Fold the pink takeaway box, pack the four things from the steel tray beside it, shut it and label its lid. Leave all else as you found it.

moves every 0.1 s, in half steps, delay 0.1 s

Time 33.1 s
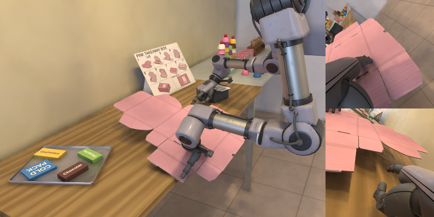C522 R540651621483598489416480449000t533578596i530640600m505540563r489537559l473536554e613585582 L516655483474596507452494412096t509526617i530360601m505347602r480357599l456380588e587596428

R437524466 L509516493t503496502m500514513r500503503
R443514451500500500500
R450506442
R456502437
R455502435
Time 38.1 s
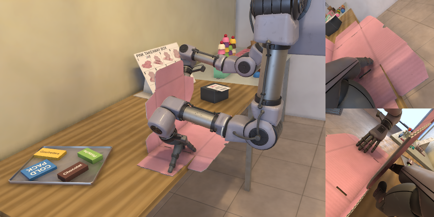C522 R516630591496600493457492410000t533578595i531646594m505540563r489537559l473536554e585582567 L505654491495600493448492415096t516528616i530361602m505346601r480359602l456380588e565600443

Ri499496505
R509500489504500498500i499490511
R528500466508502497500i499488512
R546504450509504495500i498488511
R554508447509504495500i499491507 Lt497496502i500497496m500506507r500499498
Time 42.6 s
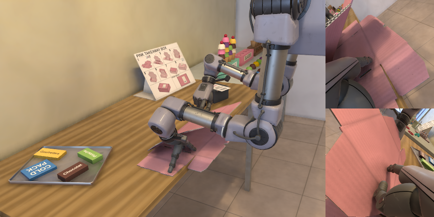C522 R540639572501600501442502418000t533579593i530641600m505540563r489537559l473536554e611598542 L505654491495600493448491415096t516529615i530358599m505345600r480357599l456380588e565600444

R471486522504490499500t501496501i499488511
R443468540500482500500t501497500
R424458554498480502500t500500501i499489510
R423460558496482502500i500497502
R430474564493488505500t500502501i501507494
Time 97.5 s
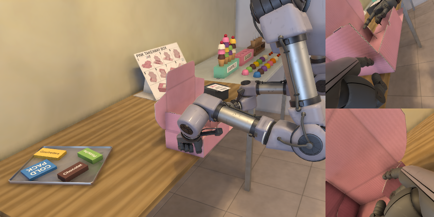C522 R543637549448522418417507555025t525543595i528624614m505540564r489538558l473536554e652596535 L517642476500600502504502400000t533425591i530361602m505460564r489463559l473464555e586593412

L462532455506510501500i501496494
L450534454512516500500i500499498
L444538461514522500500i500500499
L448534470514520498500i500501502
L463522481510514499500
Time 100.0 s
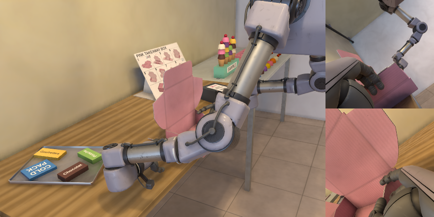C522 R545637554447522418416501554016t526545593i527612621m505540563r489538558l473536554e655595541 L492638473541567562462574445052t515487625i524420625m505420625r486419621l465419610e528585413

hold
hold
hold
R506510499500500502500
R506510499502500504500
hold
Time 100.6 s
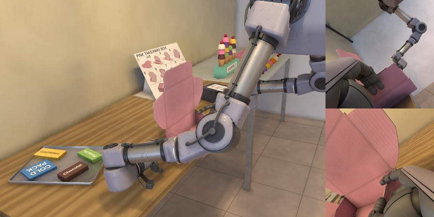C522 R545637554447522418416499554016t526546593i527613621m505540563r489538558l473536554e655595542 L492638473541568561462574444052t515487625i524420625m505420625r486419621l465419610e528585413

hold
Rm500500501
hold
L502502502
Ri500499500 L512504517
Rt497499501 L524504533
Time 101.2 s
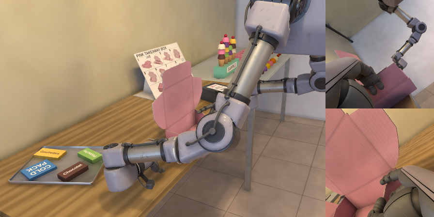C522 R545637554447522418416499554017t527545593i527613620m505540564r489538558l473536554e655595542 L493638473541568561462574444052t515487625i524420625m505420625r486419621l465419610e528585414

L532490542498500500500
L531472540
L529460541496500502500
L529460541
L531458540498500502500
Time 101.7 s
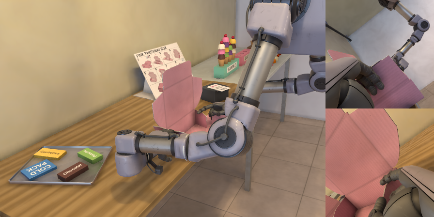C522 R545637554447522418416498554015t527546593i527612621m505540564r489538558l473536554e655595542 L500633484540570560461572442052t515487625i524420625m505420625r486419621l465419610e535588412

L529462541498500502500
R506508497498500500500 L532470542
L534478546498498500500m500499500
L537488550
L537492552500500500500
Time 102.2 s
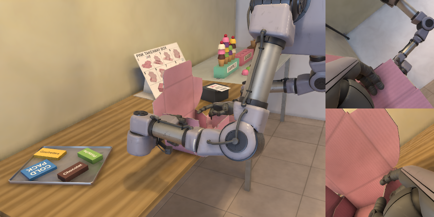C522 R545637554447522418416498554015t527546593i527612621m505540564r489538558l473536554e655595542 L507625495539571558460570441052t515487625i524420625m505420625r486419621l465419610e542591412

L537502552
L534508548
L522508529i500499501
Li500498501
R506510497 Li500497501
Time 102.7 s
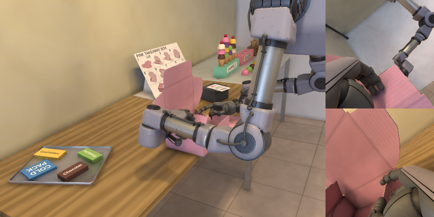C522 R545637554447522418416499554016t526546593i527612621m505540564r489538558l473536554e655595542 L515625506539571559460570441051t515487625i523422625m505420625r486419621l465419610e550596422

hold
hold
R508510499498500498500 Li500497500
R508510497495500495500 Li500496500
R508510497495500493500 L509508509493500505500
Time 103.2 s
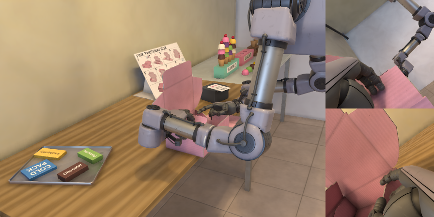C522 R545637554447522418416500554016t526546593i527612621m505540564r489538558l473536554e655595542 L514625506539571559460570441052t515487625i523421626m505419625r486419621l465419610e550596422

R508510499 L519518522479500513500
L522522529472500518500
L519524526469500522500
L514524516467500522500i500501500
L511528511467498522500i500502500
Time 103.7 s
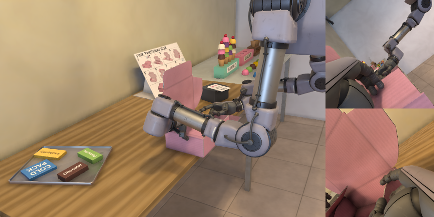C522 R545637554447522418416501554016t526546593i527612621m505540564r489538558l473536554e655595541 L517630510529585543452552429053t515487625i524417626m505420625r486419621l465419610e557598431

L509532507467498522500m500499501
L504538501466500520500t500496500m500500501r500503500l500502500
L504532499474500516500t500492499i500502499m500502500r500505500l501505500
Li500502500m500502500
hold
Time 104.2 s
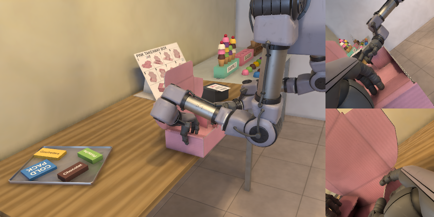C522 R545637554447522418416502554016t526545593i527611621m505540564r489538558l473536554e655595541 L517637511514597521447525419049t515484624i523420625m505419625r487423621l465422610e566599447

Lt500498500
L504506498498502500500t500501500i500499500m500501500
hold
L504512499498506500500t501497500i500502500m500503500
L506520499496512502500t501495500i500501500m500502500
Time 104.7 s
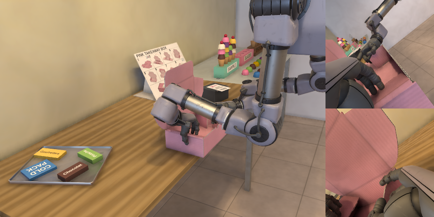C522 R545637554447522418416502554015t526546593i527611621m505540564r489538558l473536554e655595541 L517637510513597520445524420049t515484624i523420625m505419625r487424621l466424610e567599449

L504528499494512503500t500494500i500503500m500504500r500502500l500502500
L504532498492506503500t500494500
L506532497492500503500
Rm500500499 L506532497495498505500t500494499i500502500m500503500r500502500l500502500
L504532498495498505500t500494499i500503500m500503500r500503500l501503500
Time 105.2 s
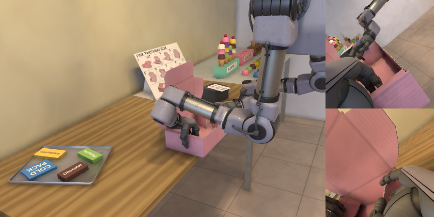C522 R545637554447522418416502554015t526546593i527611621m505540564r489538558l473536554e655595541 L517642510511598515441519421041t515480624i523424625m505423625r487426621l466425610e566599451

L503530496494500503500t500493499i500504500m500503500
R508508499493500493500 L504526498t500493499i500504500m500503500r500503500l501503500
R510502497488500485500 L504518498t500492499i500504500m500503500
R510502497488500483500m500500501 Lt500491499i500504500m500503500r500502500
Lt500491499i500505499m500503500r500502500l500502500
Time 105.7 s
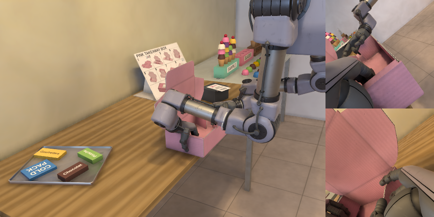C522 R545636553448521417416508554016t524545594i527612621m505540563r489538558l473536554e655595541 L516646509509599512441515421031t515474623i523428625m505428625r487430621l467429610e567599452

L506510501t501490498i500506499m500504499r500503500l501502500
Lt501489498
Lt501489498
L506508503502500498500t501488498m500502500
L506508503504500498500t501487497i500504499
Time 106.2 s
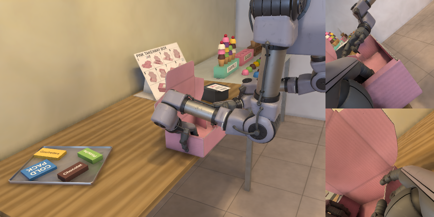C522 R545636553448521417416509554017t524544594i527612621m505540564r489538558l473536554e655594540 L516647508509599512441515421025t514472623i522432624m505432624r487433621l467431610e567599452

L506508501505502495500t501486497i500505499
L506508499505502495500t502486496i500505499m500502499
R506508503 L504508499t502486496i500505499
L504508501t502483495i500509498m500505499r500502500l501503500
L504508501r500503500
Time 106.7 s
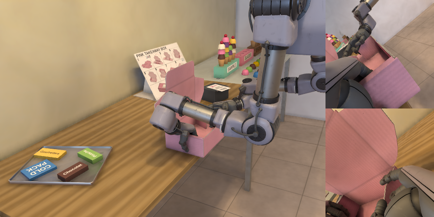C522 R545636553448521417416509554017t524544594i527612620m505540564r489538558l473536554e655594540 L515647507510598514441518421018t514467622i522434624m505434624r487433621l467432610e565599450

L504508499t502484495i499509497m500504499l501504500
L504506501t503483495i500508498m500504500r500503500
L504506501t503483495i500508498m500504500r500503500l501503500
Lt503483494i500508498
L506504503t503482493i499509497m500504499r500503500l501503500
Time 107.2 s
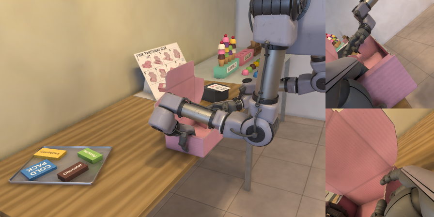C522 R545636553448521417416509554017t524544594i527612620m505540564r489538558l473536554e656594540 L514647506511598514441518421005t514460621i522440623m505440623r488438621l469437610e564599448

Lt503481492i499511496m500505498r500503500l501503500
L507506505t504480492i499512496m500506498
Lt504479491m500506498r500502500l500502500
Lt504478490i499513495m500506497
Lt504477490m500507497
Lt505476489i499514495r500505498l500501499
Lt505475488i499514494m500507497
Lt504479491i499512496m500506498r500504499
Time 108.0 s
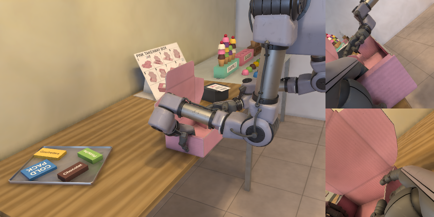C522 R545636553448521417416509554017t524544594i527612621m505540564r489538558l473536554e656594540 L514647506511598515441518421003t514460621i522441624m505441624r488442621l469440609e564599448

Lt501492497i500504498m500502499r500501500l500500501
Lt500501500i500499500m500499500r500499500
Lr500498500l500499500
Li500499500m500499500
Lt500499500i500499500m500499500r500498500l500498500
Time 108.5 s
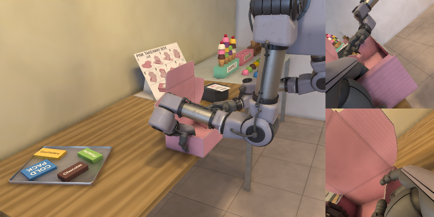C522 R546636553448521417416509554017t524544594i527612621m505540564r489538558l473536554e656594540 L515647506511598515441518421008t514463622i522440624m505440624r488440621l469440610e564599448

Lt500501500i500498500m500497500r500497500l499497500
Li500498500
hold
L507504505498500500500
L509504507496500502500
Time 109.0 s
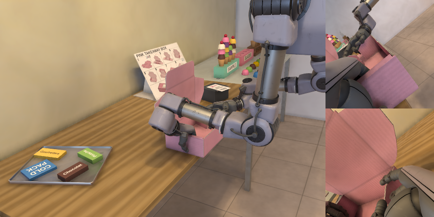C522 R546636553448521417416509554017t524544594i527612621m505540564r489538558l473536554e656594540 L515647507511598515441518421013t514464622i522436624m505437624r488437621l469437610e564599448

L509504507496500502500
Lt500497499m500500499
Li500501499
Lt501503502i500497501m500497501r500498500l499497500
Lt502499501i500500501m500499502r500501500l500501500
